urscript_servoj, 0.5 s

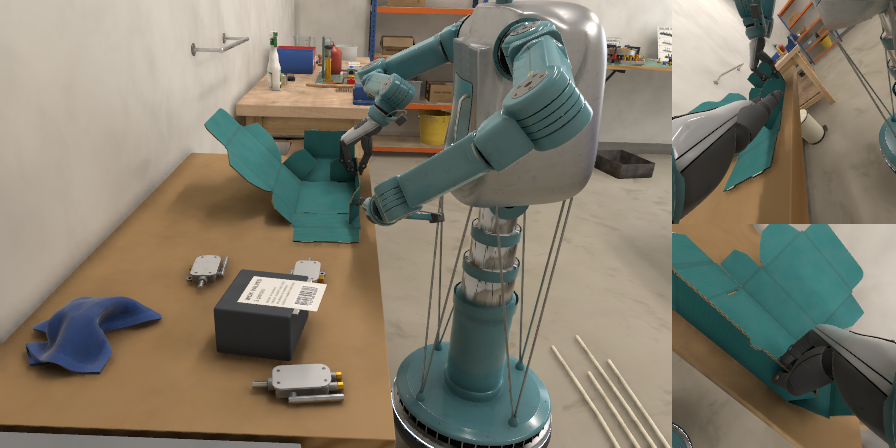R joints 68 24 -92 127 28 -100 97, 368 -43 905, -5 0 -100, 100 2 -5, 0, tips 15 39 123, 22 51 125, 4 51 123. L joints 68 80 -105 109 151 -30 -107, 337 267 852, 8 -29 -95, -24 92 -30, 29, tips 57 -104 74, 26 -143 97, 5 -153 103. Torso joints 332. Base. Camera 415 1293 1331, 0 -92 -40, -100 -1 2
servoj([1.1896, 0.4217, -1.6087, 2.2224, 0.4830, -1.7442, 1.6906]) # right
rq_move(255) # right
set_thumb([0.015, 0.039, 0.123]) # right
set_index([0.022, 0.051, 0.125]) # right
set_middle([0.004, 0.051, 0.123]) # right
servoj([1.1884, 1.3884, -1.8387, 1.8954, 2.6390, -0.5270, -1.8588]) # left
rq_move(177) # left
set_thumb([0.057, -0.104, 0.074]) # left
set_index([0.026, -0.143, 0.097]) # left
set_middle([0.005, -0.153, 0.103]) # left
set_torso([0.332])
set_base([0.000, 0.000, 0.0000])

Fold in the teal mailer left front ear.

servoj([1.1844, 0.4199, -1.6162, 2.2150, 0.4790, -1.7369, 1.6903]) # right
set_thumb([0.019, 0.066, 0.110]) # right
set_index([0.019, 0.030, 0.115]) # right
set_middle([0.004, 0.044, 0.120]) # right
servoj([1.6141, 1.2372, -2.0798, 1.9499, 2.0662, -0.5495, -1.1240]) # left
set_thumb([0.056, -0.104, 0.074]) # left
set_middle([0.004, -0.153, 0.102]) # left
set_torso([0.331])
set_base([0.000, 0.000, 0.0002])
